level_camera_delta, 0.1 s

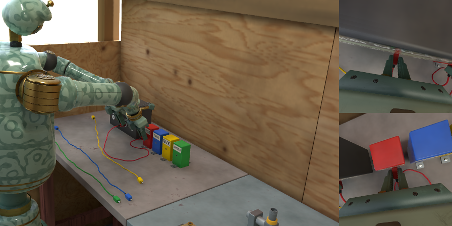R -79 694 1654, 31 90 30, 59 6 -81, 14. L -197 687 1804, 37 91 20, 60 -7 -80, 14. Base. Camera 752, 2 33 94, 100 -6 0

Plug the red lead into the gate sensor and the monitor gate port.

R499500499499500500526 L499501500499500500526 B500500500
